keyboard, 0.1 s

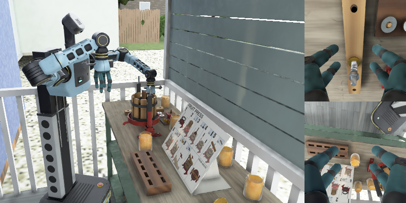R -226 353 1160, 0 100 0, -44 0 90, 57, tips 19 -37 131, 19 37 132, -19 36 131, -19 -36 131. L -1 661 1808, 0 100 0, 28 0 -96, 58, tips 19 37 131, 19 -37 131, -19 -37 131, -19 37 131. Base. Camera 742, 1 34 94, 100 -2 0

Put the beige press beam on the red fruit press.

R> x1 L> f11 w1
